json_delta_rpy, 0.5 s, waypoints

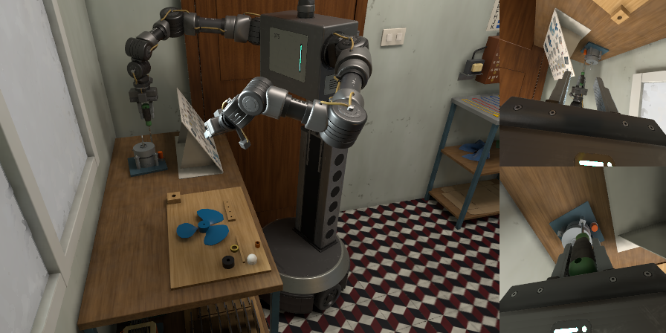R 577 -398 224, 0 0 -100, -88 47 0, 33. L 529 114 326, 0 -78 -62, 100 0 0, 40. Base. Camera 1039 1063 842, -48 -71 -52, -82 57 -2

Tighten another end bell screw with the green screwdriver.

{"right": {"position": {"x": 1.5, "y": -2.1, "z": -3.2}, "rotation": {"roll": 0.1, "pitch": 0.0, "yaw": -70.6}, "grip": 0.18}, "left": {"position": {"x": 1.0, "y": -0.7, "z": 0.3}, "rotation": {"roll": 0.0, "pitch": 0.0, "yaw": -0.1}}, "base": {"forward": 0.1, "left": 0.0, "turn_left": 0.0}}
